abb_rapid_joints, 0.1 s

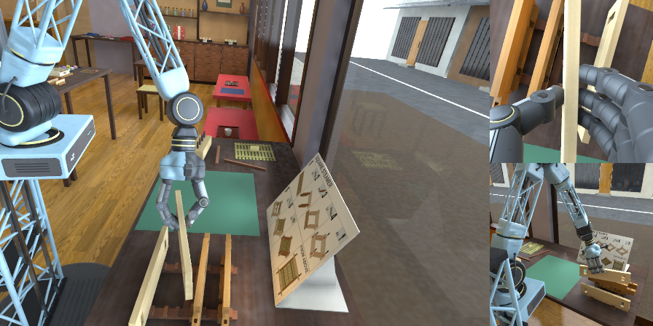R joints 17 23 -11 129 139 -27 7, 488 -322 186, -5 -38 -92, -100 -4 7, 9, tips 0 -18 175, 30 14 178, 0 14 178, -30 13 178. Torso joints 544. Camera 479 -937 663, 23 86 -45, 97 -21 9
MoveAbsJ [16.9,23.3,-10.6,128.5,139.3,-26.7,7.1], vmax, fine, tool0;
g_MoveTo 8.7;
Set_thumb [0.0,-18.2,175.2];
Set_index [30.3,14.1,178.0];
Set_middle [0.0,13.8,177.8];
Set_ring [-30.3,13.5,177.8];
Set_torso [544.0];

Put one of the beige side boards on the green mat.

MoveAbsJ [15.4,19.8,-8.6,132.1,134.3,-23.0,0.2], vmax, fine, tool0;
g_MoveTo 0.0;
Set_thumb [0.0,8.5,161.9];
Set_index [30.3,-0.5,172.3];
Set_middle [0.0,-0.1,172.1];
Set_ring [-30.3,-0.5,172.3];
